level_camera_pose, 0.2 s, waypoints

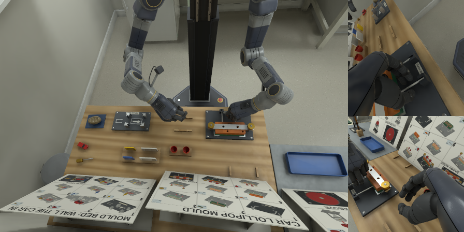R -33 676 373, 53 82 21, 47 -7 -88, 9, tips 15 36 123, 23 61 124, 6 61 124, -10 40 65, -21 39 59. L 214 790 399, 0 100 0, 100 0 -7, 16, tips 15 -31 124, 23 -62 125, 7 -62 125, -10 -40 65, -22 -40 59. Base. Camera 1647, -9 88 46, 100 10 0
R492669343553582521547493412009t500500500i500500500m500500500r500500500l500500500 L554697350500600500600500493016t500500500i500500500m500500500r500500500l500500500 B500500500

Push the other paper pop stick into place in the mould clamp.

R492669343553582522547493412016t499495501i501502501m500502501r500499500l500500501 L554693350500600500600500493016r500500501l500501501
